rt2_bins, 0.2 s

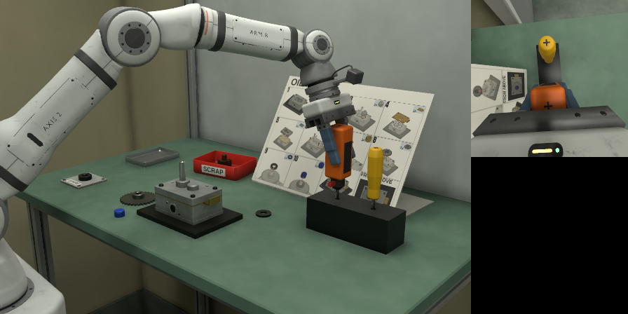R 695 -285 165, 4 -37 -93, -100 -9 0, 42. Camera -182 -963 491, 63 72 -29, 75 -66 -2

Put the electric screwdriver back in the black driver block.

0 128 128 128 128 128 128 181
